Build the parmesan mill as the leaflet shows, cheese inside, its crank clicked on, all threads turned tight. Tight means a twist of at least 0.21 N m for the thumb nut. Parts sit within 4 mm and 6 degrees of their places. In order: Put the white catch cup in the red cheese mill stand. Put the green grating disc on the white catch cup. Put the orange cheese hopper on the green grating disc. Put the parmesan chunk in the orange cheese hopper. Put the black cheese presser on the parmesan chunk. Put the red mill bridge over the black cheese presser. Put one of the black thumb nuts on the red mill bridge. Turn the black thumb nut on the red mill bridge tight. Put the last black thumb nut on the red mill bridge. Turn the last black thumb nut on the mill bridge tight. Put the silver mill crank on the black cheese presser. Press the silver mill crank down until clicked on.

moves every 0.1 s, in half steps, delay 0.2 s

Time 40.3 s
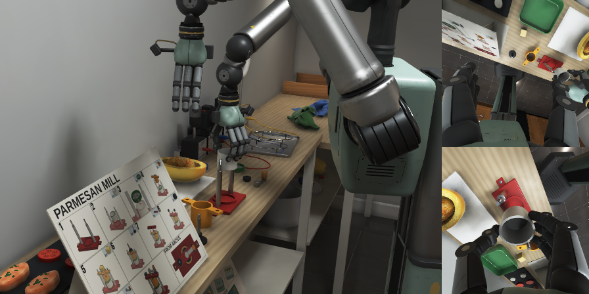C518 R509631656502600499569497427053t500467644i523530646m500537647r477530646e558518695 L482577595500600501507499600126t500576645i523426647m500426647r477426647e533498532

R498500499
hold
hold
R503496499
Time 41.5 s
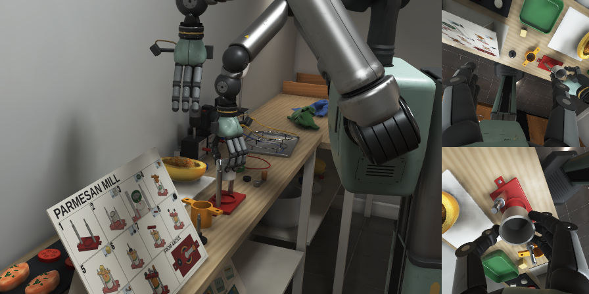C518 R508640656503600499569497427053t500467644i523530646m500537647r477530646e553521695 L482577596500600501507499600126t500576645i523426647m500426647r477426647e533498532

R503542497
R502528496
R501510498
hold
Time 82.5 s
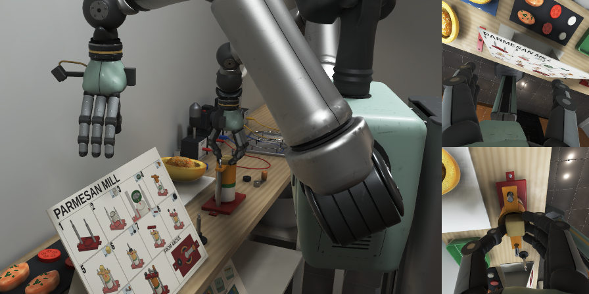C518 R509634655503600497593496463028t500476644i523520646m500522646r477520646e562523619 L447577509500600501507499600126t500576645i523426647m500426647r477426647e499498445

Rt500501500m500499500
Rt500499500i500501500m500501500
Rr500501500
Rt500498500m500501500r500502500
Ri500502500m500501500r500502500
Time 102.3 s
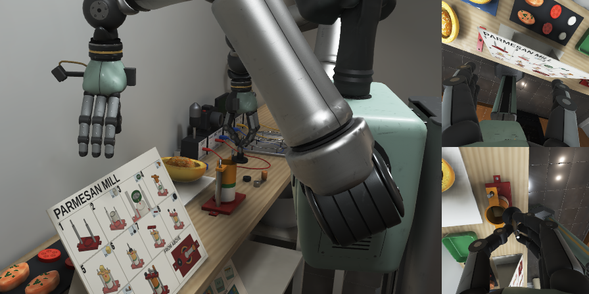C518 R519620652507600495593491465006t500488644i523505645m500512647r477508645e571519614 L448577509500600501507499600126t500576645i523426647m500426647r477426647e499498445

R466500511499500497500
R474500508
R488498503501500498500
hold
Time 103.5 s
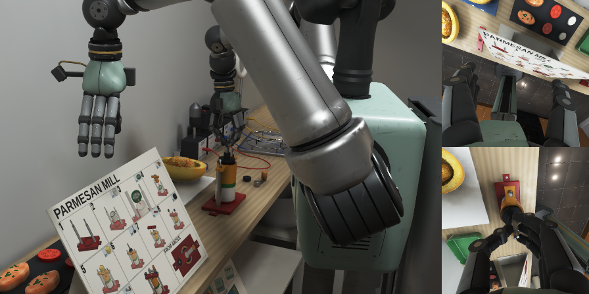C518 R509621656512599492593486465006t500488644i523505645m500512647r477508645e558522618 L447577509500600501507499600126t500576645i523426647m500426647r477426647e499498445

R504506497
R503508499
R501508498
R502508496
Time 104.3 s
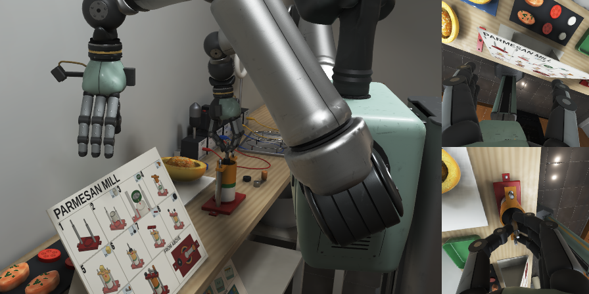C518 R509626656512599492593486465006t500488644i523505645m500512647r477508645e557525620 L447577509500600501507499600126t500576645i523426647m500426647r477426647e499498445

R502508496
R502508496
R504508497
R504508497
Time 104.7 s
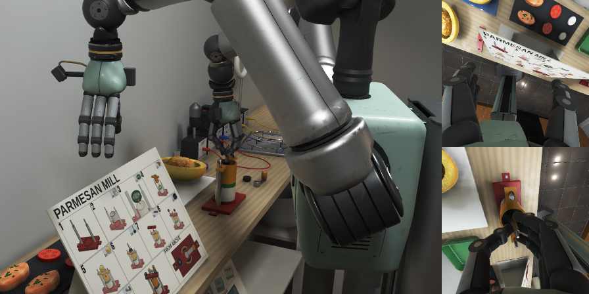C518 R509628656512599492593485465006t500488644i523505645m500512647r477508645e557526620 L447577509500600501507499600126t500576645i523426647m500426647r477426647e499498445

R502506496
R501504498
R501500498
hold
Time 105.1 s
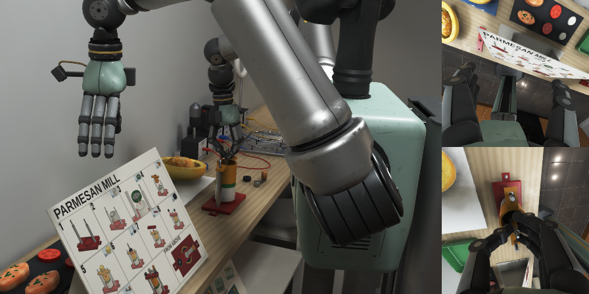C518 R509630656513599492593485465006t500488644i523505645m500512647r477508645e556527621 L447577509500600501507499600126t500576645i523426647m500426647r477426647e499498445

hold
Rt500503499m500492497
Rt500501500m500497499
Rt500499500m500501500
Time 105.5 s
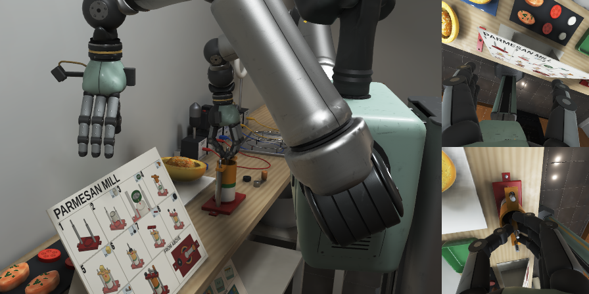C518 R509631656513599492593485465006t500488644i523505645m500512647r477508645e556527621 L447577509500600501507499600126t500576645i523426647m500426647r477426647e499498445

Ri500501500r500501500
Rt500499500i500502500m500501500r500502500
Rt500499500
Rt500497500i500504500m500503500r500504500
Rt500493500i500510501m500506500r500508501
Rt500493500i500512501m500506499r500509501
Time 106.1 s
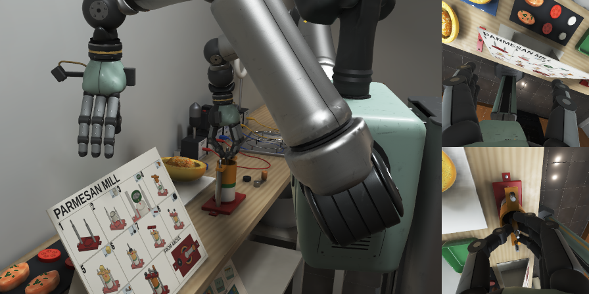C518 R509631656512599492593486465010t500486644i523506645m500514647r477509645e556527621 L447577509500600501507499600126t500576645i523426647m500426647r477426647e499498445

Rr500507501
hold
Ri500503500r500502500
hold
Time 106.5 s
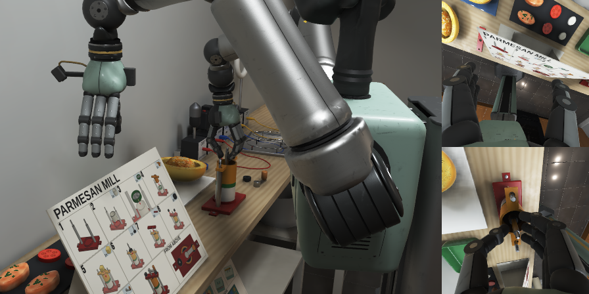C518 R509631656512599492593486465022t500480644i523517646m500519647r477517646e556527621 L447577509500600501507499600126t500576645i523426647m500426647r477426647e499498445

Rr500501500
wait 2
E505501
E523503
E551505
E583508
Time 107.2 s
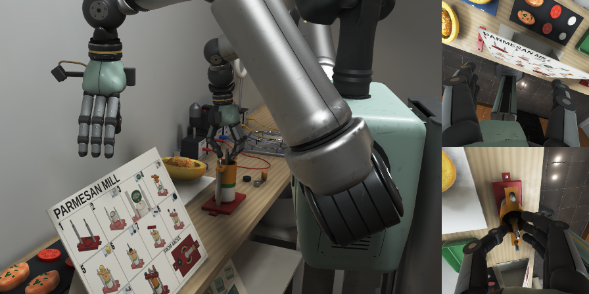C518 R509631656512599492593486465024t500478644i523520646m500520646r477519646e556527621 L447577509500600501507499600126t500576645i523426647m500426647r477426647e499498445

E611511
E634513
E650514
E658515
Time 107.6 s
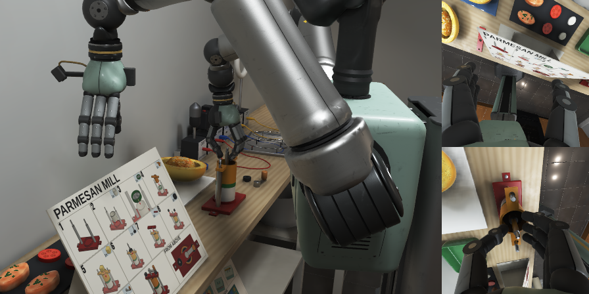C518 R509631656513599492593485465024t500478644i523520646m500520646r477519646e556527621 L447577509500600501507499600126t500576645i523426647m500426647r477426647e499498445

E656515
E646514
E629513
E604510
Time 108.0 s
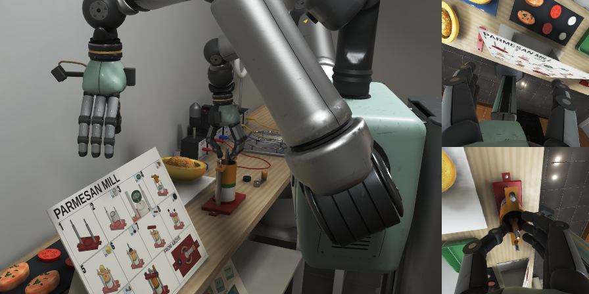C518 R509631656513599492593485465024t500478644i523520646m500520646r477519646e556527621 L447577509500600501507499600126t500576645i523426647m500426647r477426647e499498445

E573507
hold
hold
hold
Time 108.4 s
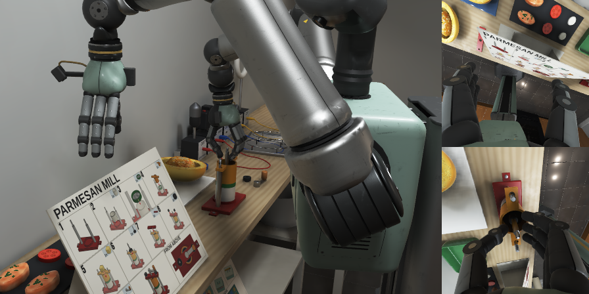C518 R509631656512599492593486465024t500478644i523520646m500520646r477519646e556527621 L447577509500600501507499600126t500576645i523426647m500426647r477426647e499498445

hold
hold
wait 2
R502478496 L499506478500504500500t500497500i500503500m500503500r500503500
R500454496 L494516454500508500500t500494500i500506500m500506500r500506500
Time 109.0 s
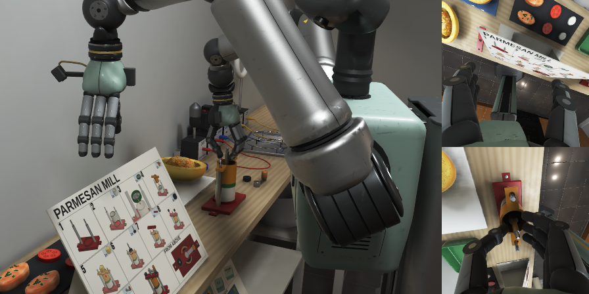C518 R509631656513599492593485465024t500478644i523520646m500520646r477519646e556527621 L447577509500600501507499600126t500576645i523426647m500426647r477426647e499498445

R489434485 L487526427500510500500t500491500i500509500m500509500r500509500
R475424472501504503500e487458475 L483534408500514500500t500490500i500510500m500510500r500510500
R457432458503506503500e479456472 L481538401500516500500t500490500i500510500m500510500r500510500
R442444447505506504500e477468477 L482538399500516500500t500492500i500510500m500510500r500510500e480512429
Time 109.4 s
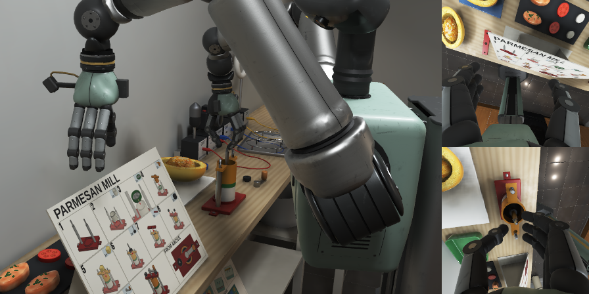C518 R507620654512599492592486465024t500478644i523520646m500520646r477519646e556523619 L445582498500600500513500599117t500568645i523434647m500434647r477434647e497498438

R435454444505506504500 L480536403500516500500t500494500i500511500m500511500r500511500e473524426
R431456442504508506500 L480540404500516500500t500494500i500511500m500511500r500511500e472528427
R430458440504508506500 L484548411500514500500t500493500i500511500m500511500r500511500e469536430
R431458438504508506500 L487562418498512499500t500492500i500511500m500511500r500511500e463546434
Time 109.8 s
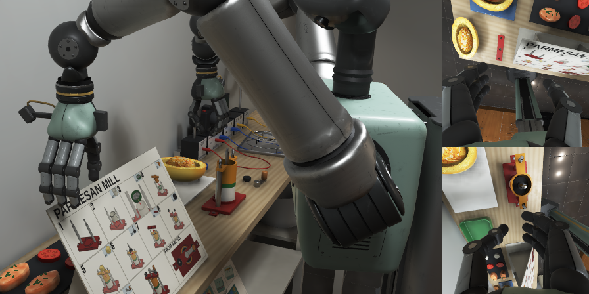C518 R493608643509600495591490460024t500478644i523520646m500520646r477519646e553515613 L440590476500600501526499597095t500559646i523447647m500447647r477447647e493500421

R431458438502508505500 L491578440498510499500t500492499i500511500m500511500r500511500e458554450
R430458440501508507500 L494592463499506502500t500491499i500512500m500512500r500512500e458554467
R430458440503508508500 L498596480499504502500t500490500i500505500m500505500r500505500e454562476
R437460445504506506500e458488480 L501590487t500490500i500505500m500505500r500505500e456560486
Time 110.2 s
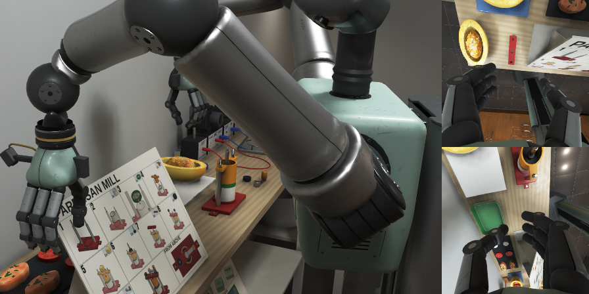C518 R477599630504600498588495454024t500478644i523520646m500520646r477519646e546511610 L437606461500600500534500594074t500551645i523460647m500460647r477460647e486510406

R450468455502504505500e464494487 L501582492t500490500
R465476465500504504500 L503578497t500490500
R485488483 L504572500t500492499i500506499m500506499r500506499e467556497
L503572499t500499500i500501500m500501500r500501500e467560495
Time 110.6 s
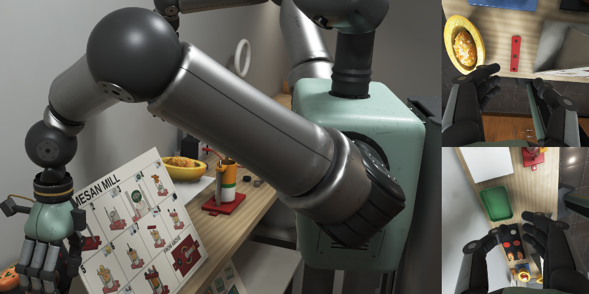C518 R463592619500600500587500450024t500478644i523520646m500520646r477519646e539509606 L436626459500600500535500594057t500541645i523466647m500466647r477466647e477522403

L502572496t500498500e471554501
L503572497e475546507
L503572499i500499500m500499500r500499500e476550505
L503570499e477562499
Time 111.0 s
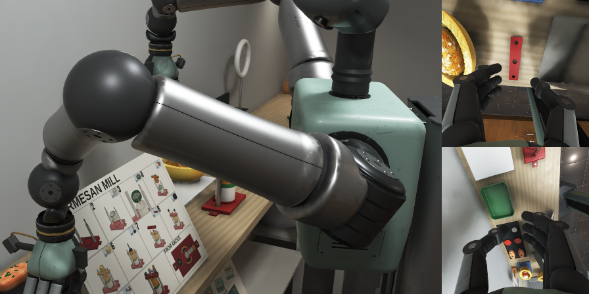C518 R462591618500600500586500449024t500478644i523520646m500520646r477519646e537508605 L436643459500600500535500594051t500536645i523468647m500468647r477468647e470533402

L503560499e481556498
L502548496
R503496497 L501526498
L503508499
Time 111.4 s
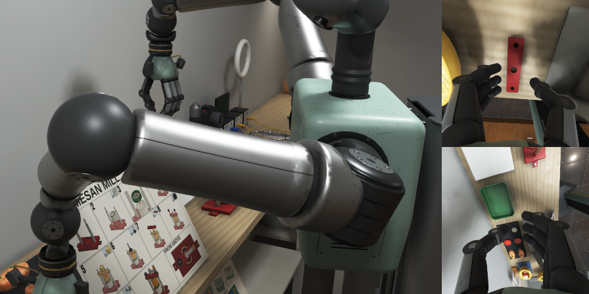C518 R462591618500600500586500449024t500478644i523520646m500520646r477519646e537508605 L436657459500600500535500594050t500535645i523467647m500467647r477467647e466545403

hold
hold
hold
hold
L502498496
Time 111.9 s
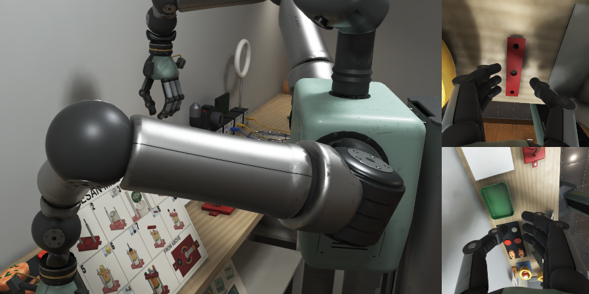C518 R462591618500600500586500449024t500478644i523520646m500520646r477519646e537508605 L436660459500600500535500594050t500535645i523467647m500467647r477467647e465547403

hold
L503498497
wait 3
L500510496502502501500
L498522495
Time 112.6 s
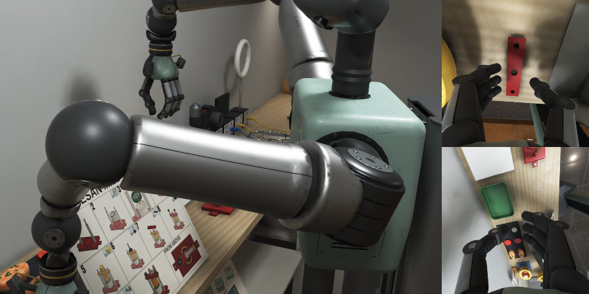C518 R462591618500600500586500449024t500478644i523520646m500520646r477519646e537508605 L436659459500600500535500594050t500535645i523467647m500467647r477467647e465547403

L498528495
L499526497
L501520498
L503514499
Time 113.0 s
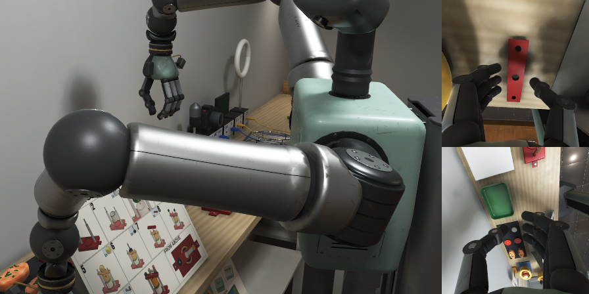C518 R462591618500600500586500449024t500478644i523520646m500520646r477519646e537508605 L436664458500600500536500593050t500535645i523467647m500467647r477467647e464550403

hold
hold
hold
L502500496
L502504496
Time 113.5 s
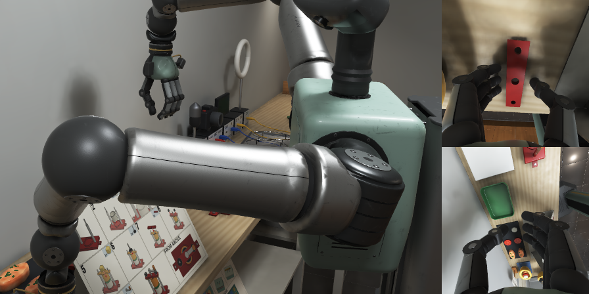C518 R462591618500600500586500449024t500478644i523520646m500520646r477519646e537508605 L436667458500600500536500593050t500535645i523467647m500467647r477467647e463552403

L501506498
L501498498
Li500499500m500499500r500499500
hold
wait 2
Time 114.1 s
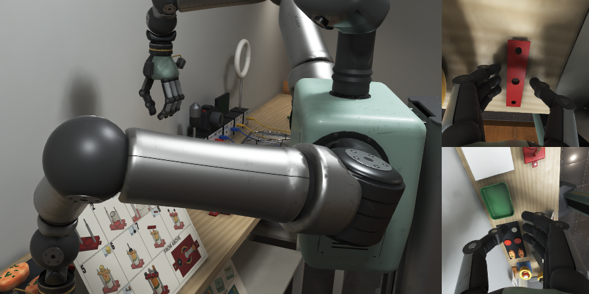C518 R462591618500600500586500449024t500478644i523520646m500520646r477519646e537508605 L435667458500600500536500593050t500535645i523467647m500467647r477467647e463552403

hold
L505502498t500498500i500502500m500502500r500502500
L505506498t500494500i500506500m500506500r500506500
Lt500491500i500509500m500509500r500509500
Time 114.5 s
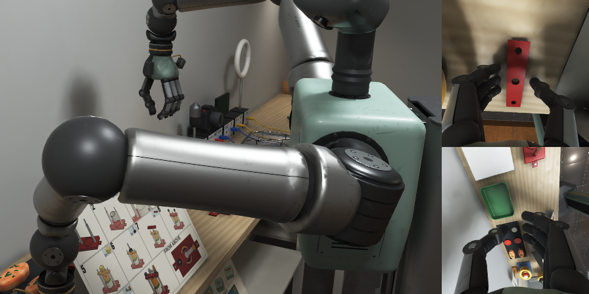C518 R462591618500600500586500449024t500478644i523520646m500520646r477519646e537508605 L436667458500600500536500593051t500535645i523467646m500467647r477467647e463552403

Lt500488500i500511500m500511500r500512500
Lt500495499i500501500m500502500r500502500
Lt500488497i500505499m500505499r500505499
Lt500482494i500508498m500508498r500508498
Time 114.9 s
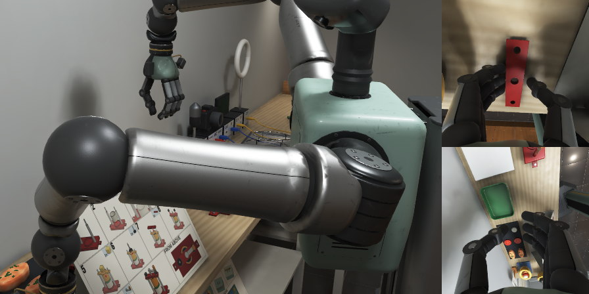C518 R462591618500600500586500449024t500478644i523520646m500520646r477519646e537508605 L436667458499600501536500593035t500528645i523476647m500475647r477475647e463552403

Lt500483494i500509498m500509498r500508498
Lt500486495i500509498r500508498
Lm500508498
L504500500
L503484499
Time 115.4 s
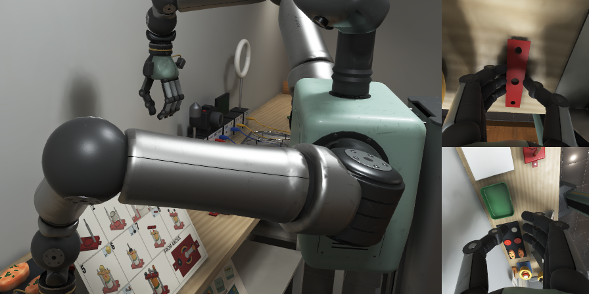C518 R462591618500600500586500449024t500478644i523520646m500520646r477519646e537508605 L436667458499600500536500593027t500522644i523478646m500478646r477477646e463552403

L503462497
L502436496
L503420499
L503414499
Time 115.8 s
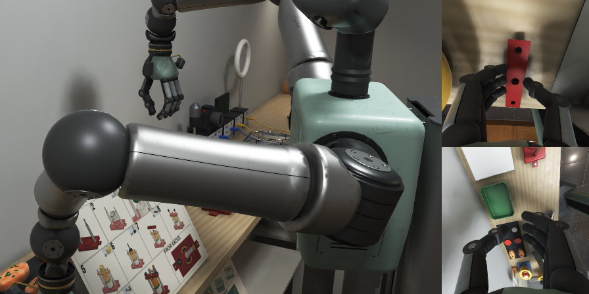C518 R462591618500600500586500449024t500478644i523520646m500520646r477519646e537508605 L436662458500600500536500593027t500522644i523478646m500478646r477478646e464550402

L503416499
L501418498
L501416498
L502416496e522452500
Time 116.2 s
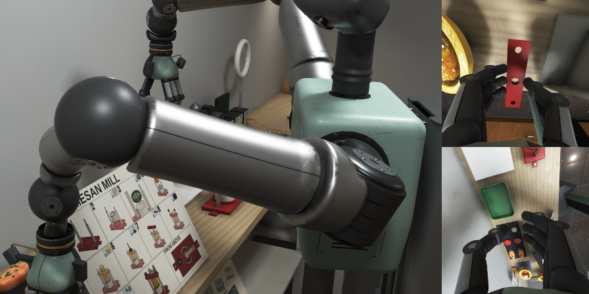C518 R462591618500600500586500449024t500478644i523520646m500520646r477519646e537508605 L436643458499600501536500593027t500522644i523478646m500478646r477478646e468540399

L503416499e523452503
L506414501
L510412502
L515408506
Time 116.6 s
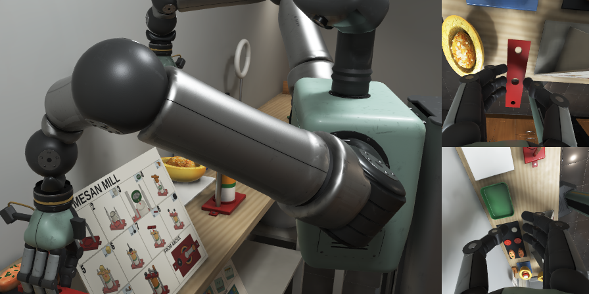C518 R462591618500600500586500449024t500478644i523520646m500520646r477519646e537508605 L436625458499600501536500593027t500522644i523478646m500478646r477478646e474529398

L519408510e537438520
L525406513e543434522
L531408515500498500500e544440523
L529430514e538450523
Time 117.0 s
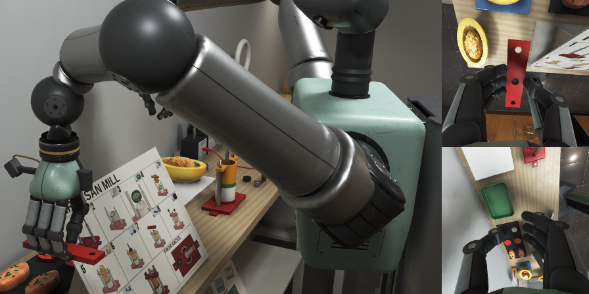C518 R462591618500600500586500449024t500478644i523520646m500520646r477519646e537508605 L439605460499600501536500593027t500522644i523478646m500478646r477478646e481518399

L523454512e524468519
L513476505
hold
hold
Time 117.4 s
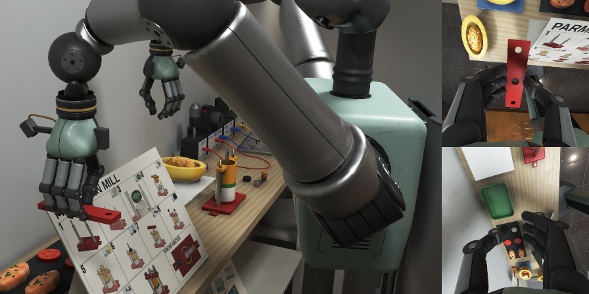C518 R463591618500600500586500449024t500478644i523520646m500520646r477519646e537508605 L445591464499600501535500594027t500522644i523478646m500478646r477478646e489507402

hold
hold
hold
L505498498
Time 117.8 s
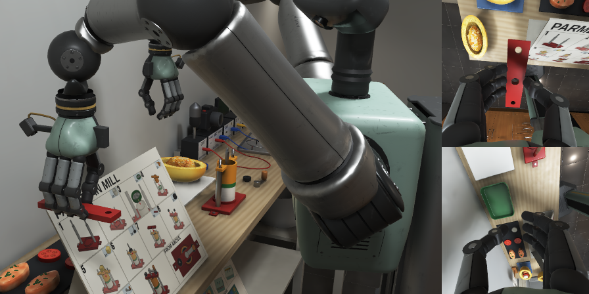C518 R462591618500600500586500449024t500478644i523520646m500520646r477519646e537508605 L445591464500600501535499594027t500522644i523478646m500478646r477478646e490507403

hold
hold
hold
B500497499
B498488495
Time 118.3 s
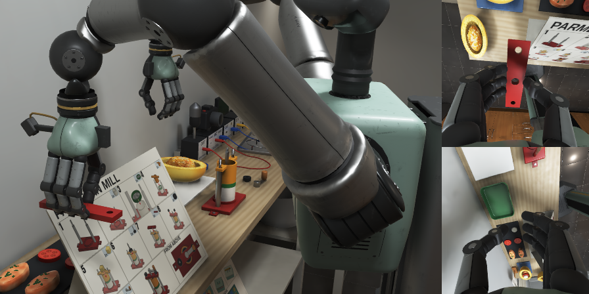C518 R462591618500600500586500449024t500478644i523520646m500520646r477519646e537508605 L445591464500600501535499594027t500522644i523478646m500478646r477478646e490507402

B496475489
B494462483
B492453479
B491447477
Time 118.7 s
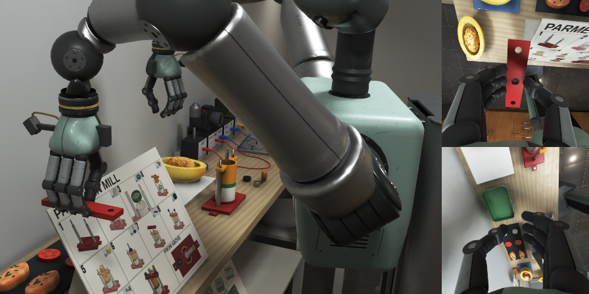C518 R465590623500600501585500448024t500478644i523520646m500520646r477519646e541508611 L445592469500600502537499593027t500522644i523478646m500478646r477478646e490507409

L504498501498500499500 B491445476
B491448477
B491452478
B493460482
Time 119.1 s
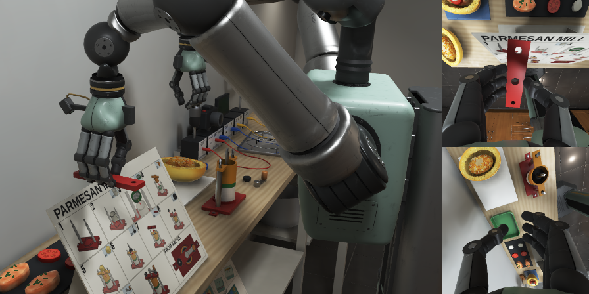C518 R481592654500600500582500442024t500478644i523520646m500520646r477519646e555508634 L451591502500600500543500590027t500522644i523478646m500478646r477478646e490507437

B495471487
B497483492
L498500491 B499493496
L498500491502500501500 B501491496
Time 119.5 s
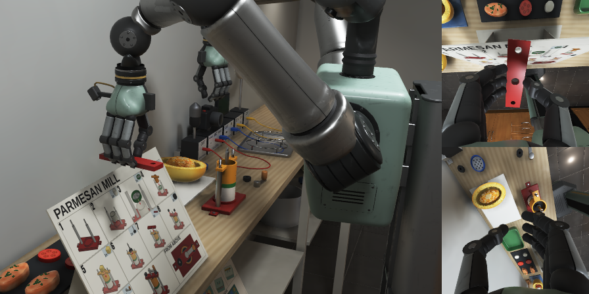C518 R496591677499600499578500438024t500478644i523520646m500520646r477519646e568508652 L457591526500600500548500588027t500522644i523478646m500478646r477478646e492507459

B501479491
B500466486
B499456481
L512494519 B499448478
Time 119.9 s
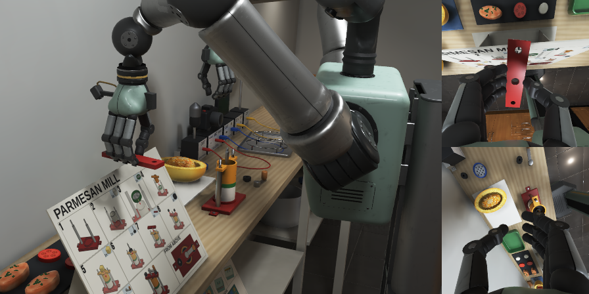C518 R498590680500600501577501436024t500478644i523520646m500520646r477519646e571508658 L457592530500600502550499587027t500522644i523478646m500478646r477478646e492507466

B499444476
B499445477
B499450478
B499458481
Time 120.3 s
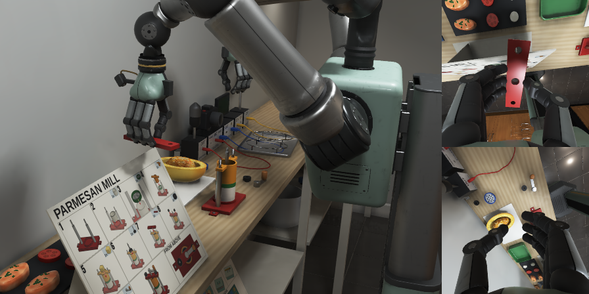C518 R515592710500600500573500431024t500478644i523520646m500520646r477519646e585508680 L464591563500600500555500583027t500522644i523478646m500478646r477478646e493507493

B499466485
B500477490
B500489495
B501493497
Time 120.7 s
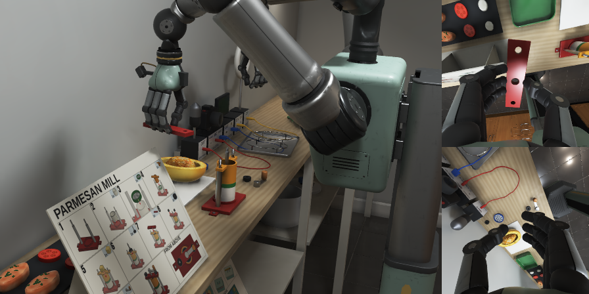C518 R530591732500600500569500427024t500478644i523520646m500520646r477519646e598508698 L470591588500600500560500580027t500522644i523478646m500478646r477478646e496507516

B502485493
B504472487
B506460482
B507451479
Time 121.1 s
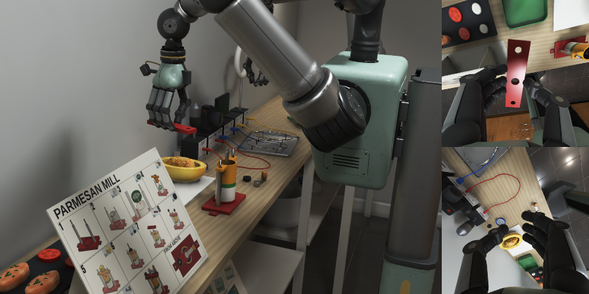C518 R533590736500600501567501426024t500478644i523520646m500520646r477519646e602508703 L471591593500600501561499579027t500522644i523478646m500478646r477478646e497507523

B507446476
B507445476
B507448477
B506456480
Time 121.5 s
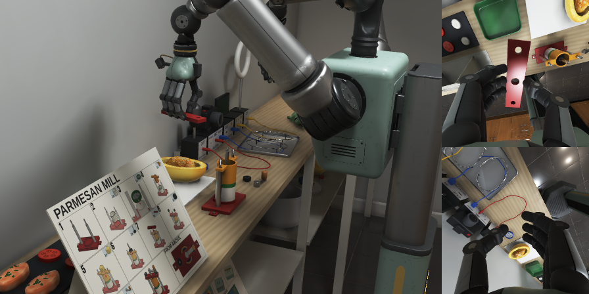C518 R549592762500600500562500422024t500478644i523520646m500520646r477519646e615508722 L478591624500600500566500575027t500522644i523478646m500478646r477478646e498507550

B505465484
B503476489
B502488494
hold
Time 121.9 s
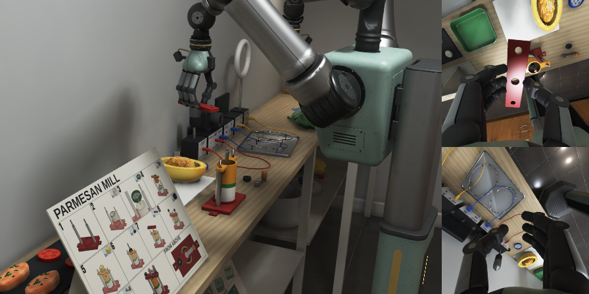C518 R566591784499600500557500418024t500478644i523520646m500520646r477519646e629508740 L486591651500600500571500571027t500522644i523478646m500478646r477478646e502507575

hold
hold
L504498502
hold
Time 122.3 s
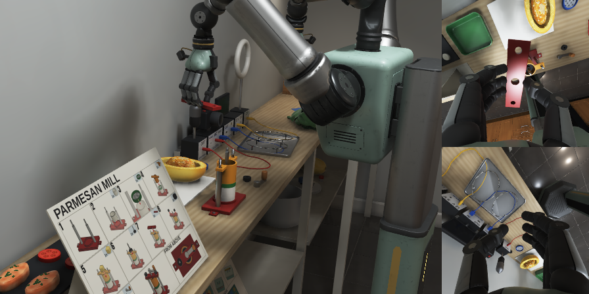C518 R568591786500600500557500418024t500478644i523520646m500520646r477519646e631508743 L487591654500600501572500570027t500522644i523478646m500478646r477478646e502507579

hold
hold
hold
hold
